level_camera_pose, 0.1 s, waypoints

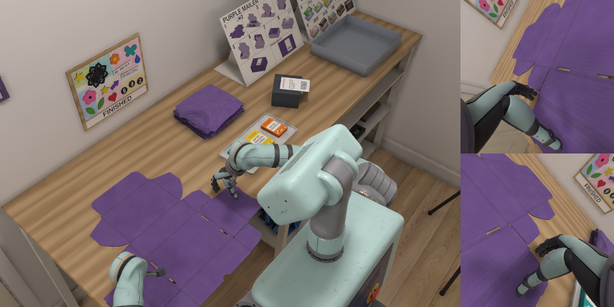R -12 1140 894, 16 97 -18, -80 24 55, 66, tips 13 -1 105, 18 78 105, 3 78 105. L -276 1143 568, 0 98 -19, 50 -16 -85, 81, tips 13 10 103, 18 -89 104, 3 -88 106. Base. Camera 1974, 0 73 68, 100 0 0
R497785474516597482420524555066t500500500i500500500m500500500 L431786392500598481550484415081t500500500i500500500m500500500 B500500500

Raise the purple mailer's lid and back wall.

R494781477505593464426528561054t500506499i500494500m500493500 L433782393493599485535489407081m500499499 B500501500
